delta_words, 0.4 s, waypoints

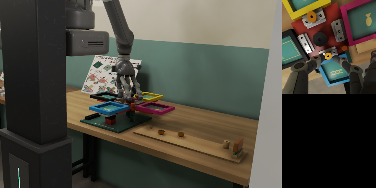R -75 327 1381, 1 100 0, 52 0 -86, 24, tips 0 -25 176, 30 125 157, 0 22 178, -30 124 157. Base. Camera 1267, 1 22 97, 100 -5 0

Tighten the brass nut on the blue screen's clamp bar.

R right 1 away 2 ccw 54 close 1t500500500i500501500m500500500r500500500
